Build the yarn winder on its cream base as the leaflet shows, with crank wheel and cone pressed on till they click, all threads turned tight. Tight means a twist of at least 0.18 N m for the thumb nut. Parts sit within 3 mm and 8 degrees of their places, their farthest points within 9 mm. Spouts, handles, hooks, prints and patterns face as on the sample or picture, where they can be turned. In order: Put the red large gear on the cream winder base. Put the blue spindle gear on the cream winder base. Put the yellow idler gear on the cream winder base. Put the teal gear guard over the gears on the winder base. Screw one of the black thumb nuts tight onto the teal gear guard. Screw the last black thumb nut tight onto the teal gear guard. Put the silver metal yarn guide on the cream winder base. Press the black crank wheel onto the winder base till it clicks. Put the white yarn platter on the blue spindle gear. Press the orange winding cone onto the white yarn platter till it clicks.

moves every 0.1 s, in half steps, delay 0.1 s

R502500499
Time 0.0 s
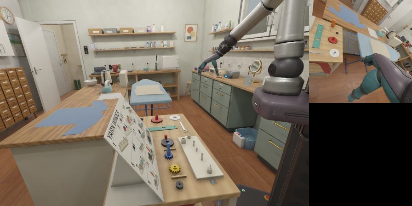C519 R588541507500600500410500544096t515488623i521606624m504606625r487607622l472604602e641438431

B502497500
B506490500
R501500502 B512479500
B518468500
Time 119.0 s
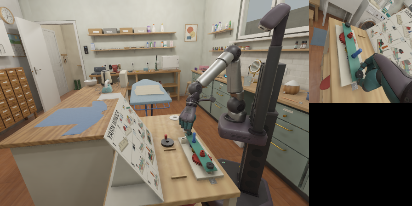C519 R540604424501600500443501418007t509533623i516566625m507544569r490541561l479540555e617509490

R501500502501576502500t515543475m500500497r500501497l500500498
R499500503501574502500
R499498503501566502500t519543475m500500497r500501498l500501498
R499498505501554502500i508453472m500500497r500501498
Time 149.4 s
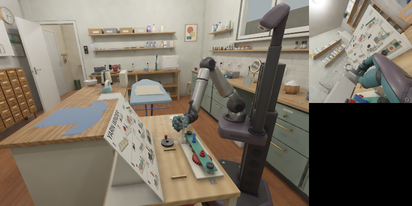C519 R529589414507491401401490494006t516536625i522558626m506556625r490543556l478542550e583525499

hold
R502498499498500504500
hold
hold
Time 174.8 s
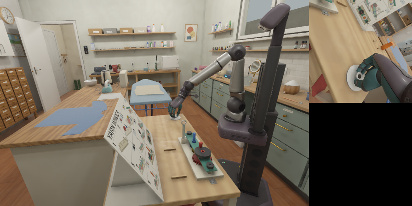C519 R530612495491599511420500440019t515528625i521561625m504563626r487559621l472561609e622508488

R500500500t501515496i499495499m501493498
Rm500492497r500499500l500499500
Ri500494498
Rt500516495i500493498m500491497
Rt500518494i500492497
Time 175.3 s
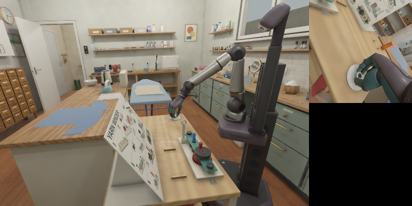C519 R530612495491599511420500440017t516530624i521561625m504563626r487557621l472559609e622508488

Rt499514496i500495498m501492497
Rt499513496
R503496501
R503484501
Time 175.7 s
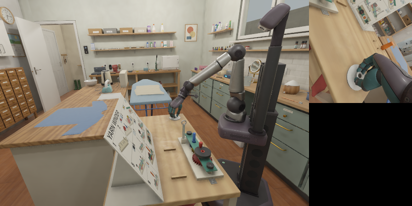C519 R530612495491599511420500440016t516531624i521561625m504563626r487556621l472558609e622508488

R503466498
R507438489
R513418474499498503500
R524410447500494504500
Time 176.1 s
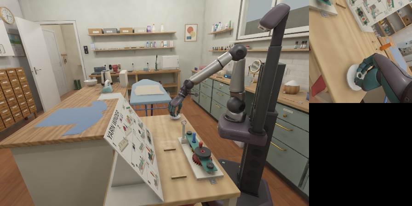C519 R530610495491599511420500440016t516531624i521561624m504563626r487556621l472558609e625508489

R536416419500490507500
R547436394500486507500
R553456377499484510500
R553470368499484510500t498513496
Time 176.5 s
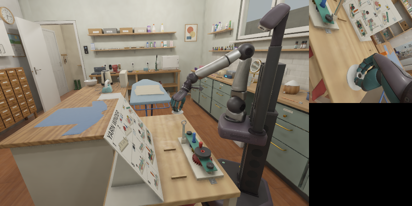C519 R534596484488599511422497437016t516531624i521561624m504563626r487556621l472558609e639507493

R552478363499484510500
R546480360499484510500
R541482359499484510500
R532482356499484510500
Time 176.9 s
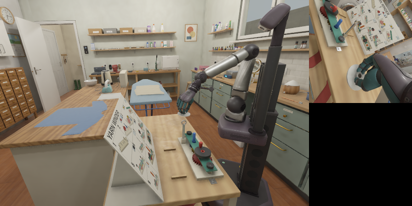C519 R542592463482598509428493431016t516531624i521561624m504563626r487556621l472558609e648508498

R525482356499484510500
R515482355499484510500
R508482354497484511500
R503482353497482511500
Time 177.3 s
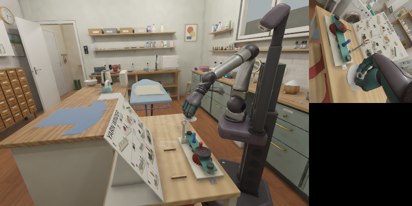C519 R545589441476597508435490425016t516531624i521561624m504563626r487556621l472558609e646508497

R499482355497482511500
R498484365499484510500
R498488381498488508500
R500498412499490505500
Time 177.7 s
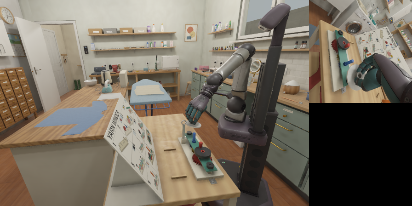C519 R545587418470595505443486419016t516531624i521561624m504563626r487556621l472558609e636507492

R501508442498494504500
R501512469t497513496i500495499m501491496
hold
hold
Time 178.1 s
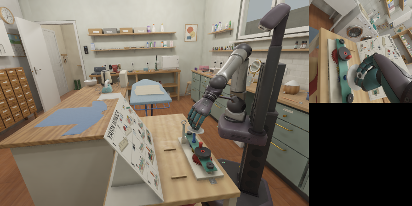C519 R545587407468595503446485417016t516531624i521561624m504564626r487556621l472558609e630507489

hold
hold
hold
R501500502499500503500
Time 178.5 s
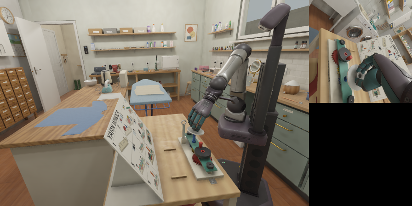C519 R545588406468595503447484417016t514531624i522561625m504564626r487556621l472558609e629507488

R502504503
R502508503499500505500t500513496i499496499m500489496
R502510503
R501510502
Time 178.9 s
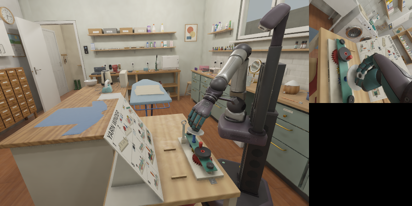C519 R544589406466594503447483417016t514531624i521561625m504564626r487556621l472558609e629507488

R501510502499500503500
R499512503
R497510502
R493506500
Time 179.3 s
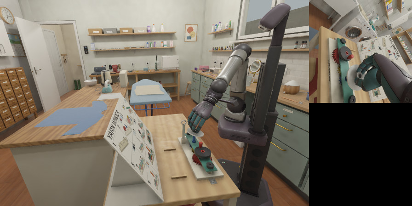C519 R544590406465594502447482417016t515531624i521561625m504564626r487556621l472558609e629507488

R490504499
R488502500501500497500
R487500501502500487500
R488500500505500476500
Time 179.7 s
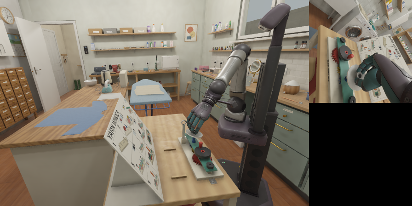C519 R543591406465594503447483417016t515531624i521561625m504563626r487556621l472558609e627507487

R490500499505500469500
R493504500505500469500t499516495i500494498
R498506501505498476500t499518494i500493498m501490495
R501510502503498485500t499520493m501489495
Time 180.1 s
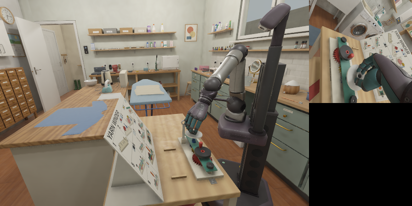C519 R542592406480598505445493417016t516530624i521561625m504563626r487556621l472558609e623508486

R503512501t499519494
R503512501t498513496i499496499m501490496
R503514501
R504514502
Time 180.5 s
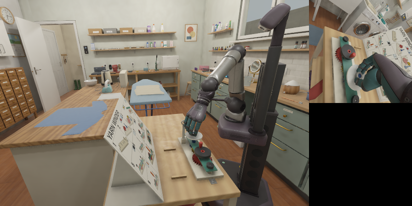C519 R542594406484599506445497416016t515531624i521561625m504563626r487556621l472558609e620508485

R504514502m500490496
R501512502
R501512502
R501514502
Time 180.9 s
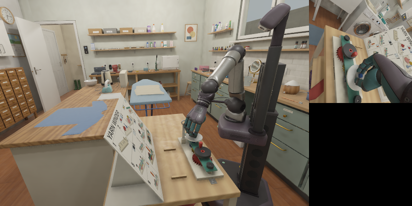C519 R542596406484599506445496416016t515531624i521561625m504563626r487556621l472558609e619509485

R501514502
R501514502
R501514502
R503514501
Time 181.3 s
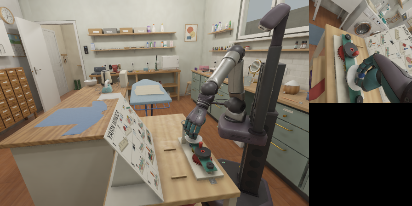C519 R542599406484599506445497416016t515531624i521561625m504563626r487556621l472558609e618509484

R503514501
R501512502
R501508502
Rt499514496i500495498
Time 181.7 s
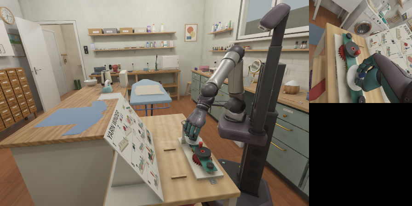C519 R542600406484599506445496416016t515530624i521561625m504563626r487556621l472558609e617509484

Rt499517495i500494498m501489495
Rt499519494i500493497
hold
hold
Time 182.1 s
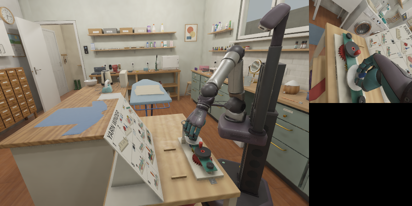C519 R542601406484599506445496416016t515530624i521560624m504563626r487556621l472558609e617509484

R501504502t500513496i500496499m500493497
R501502502t500503499i500499500m500498499
Rt500498500i500502500m500501500r500502500l500502500
R503498501t500496500i500504500m500503500r500504500l500504500
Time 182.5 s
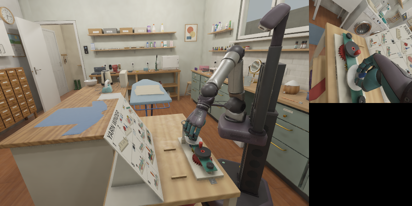C519 R542600406484599506445496416017t515530624i522560625m503564626r487556621l472558609e617509484

R502488503t500493500i500507500m500508500r500510500l500509500
R499472505500502500500t500486500i500516501m501515499r500519500l500515501
R486446512500506500500m501511499
R470428524497510499500t500494500i500508500m500505499l501512500
